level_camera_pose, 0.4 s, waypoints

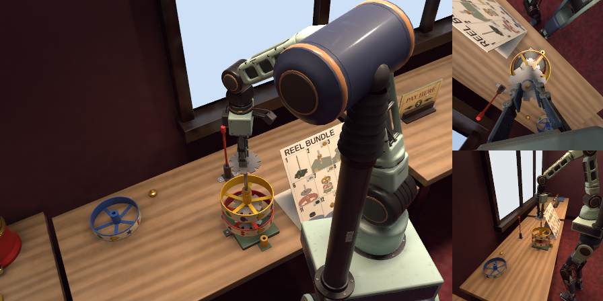R -13 861 894, -1 100 1, -12 1 -99, 27. Base. Camera 1166, -5 68 73, 100 7 0
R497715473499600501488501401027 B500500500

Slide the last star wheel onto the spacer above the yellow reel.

R498717470500600500485500401001
